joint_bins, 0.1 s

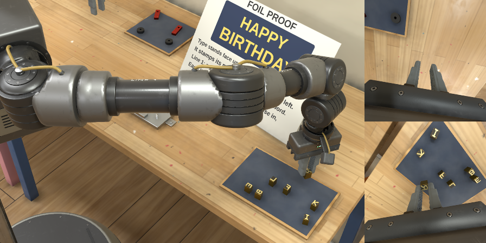R joints 97 35 -119 54 -72 19 30, 631 -445 75, 0 0 -100, -99 15 0, 15. L joints 114 55 -122 129 -73 3 -86, 403 360 119, 0 0 -100, -91 -41 0, 23. Torso joints 767. Base. Camera -10 -1035 1055, 32 63 -71, 89 -45 1

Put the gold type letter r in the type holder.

133 130 128 153 130 122 112 0 129 128 128 128 128 129 128 53 127 128 128 128
